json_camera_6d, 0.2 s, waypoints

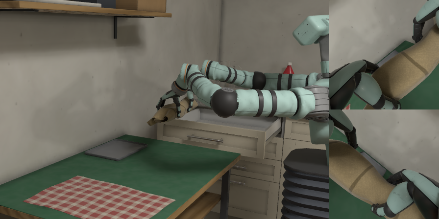R 79 -3 1775, -11 99 4, -89 -12 44, 35, tips 12 15 104, 18 60 105, 4 64 104. L 22 17 1667, 5 93 35, 89 12 -44, 56, tips 12 -3 105, 18 -71 105, 4 -72 105. Base. Camera 1369, 3 -98 -20
{"right": {"position": [0.079, -0.003, 1.775], "rotation": [-0.446, -0.011, -0.895, -0.888, -0.118, 0.444], "gripper": 0.035, "thumb": [0.012, 0.015, 0.104], "index": [0.018, 0.060, 0.105], "middle": [0.004, 0.064, 0.104]}, "left": {"position": [0.022, 0.017, 1.667], "rotation": [0.453, -0.338, 0.825, 0.890, 0.115, -0.442], "gripper": 0.056, "thumb": [0.012, -0.003, 0.105], "index": [0.018, -0.071, 0.105], "middle": [0.004, -0.072, 0.105]}, "base": [0.000, 0.000, 0.000]}

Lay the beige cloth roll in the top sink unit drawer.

{"right": {"position": [0.080, -0.004, 1.774], "rotation": [-0.445, -0.011, -0.895, -0.889, -0.117, 0.443], "gripper": 0.021, "thumb": [0.014, 0.031, 0.101], "index": [0.017, 0.047, 0.102], "middle": [0.004, 0.064, 0.104]}, "left": {"position": [0.022, 0.016, 1.666], "rotation": [0.454, -0.339, 0.824, 0.890, 0.117, -0.441], "gripper": 0.041, "thumb": [0.014, -0.022, 0.104], "index": [0.017, -0.057, 0.104], "middle": [0.004, -0.072, 0.105]}, "base": [0.001, -0.004, 0.000]}
